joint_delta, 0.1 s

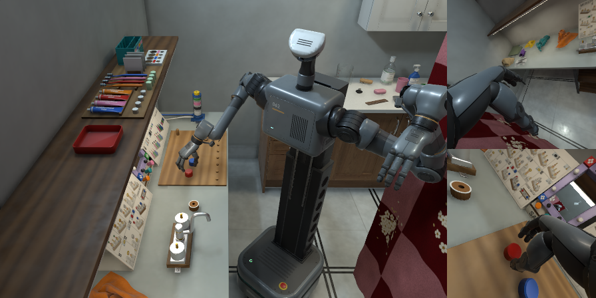R joints -55 50 3 126 11 -34 48, 298 -448 67, 1 0 -100, 96 -29 1, 52, tips 17 12 124, 27 81 124, 6 81 125, -13 40 66. L joints -24 67 89 135 107 -114 23, 266 441 545, 0 0 -100, -100 0 0, 96, tips 17 13 122, 29 -106 123, 6 -107 125, -18 -107 121. Torso joints 776. Base. Camera 1124 593 1158, -58 -56 -60, -69 72 0

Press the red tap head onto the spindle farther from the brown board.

R500500500501500498500500t500500500i500500500m500500500r500500500
